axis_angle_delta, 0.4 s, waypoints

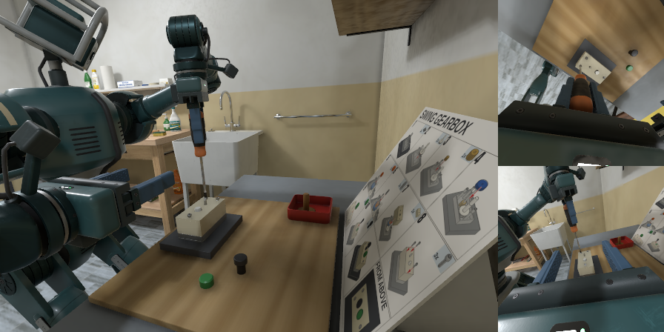R 410 -263 1051, 17 99 0, 99 -17 0, 76. L 420 -53 1080, 2 0 -100, 24 -97 0, 29. Base. Camera 641 -580 1159, -20 94 -26, 98 20 -6

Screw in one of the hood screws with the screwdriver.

right position: 0.0 0.0 0.0; rotation: -0.98 -0.17 0.14 0.3
left position: 0.0 -0.1 0.0; rotation: 0.01 0.00 -1.00 34.0; gripper: 0.1
base: 0.0 0.0 0.0
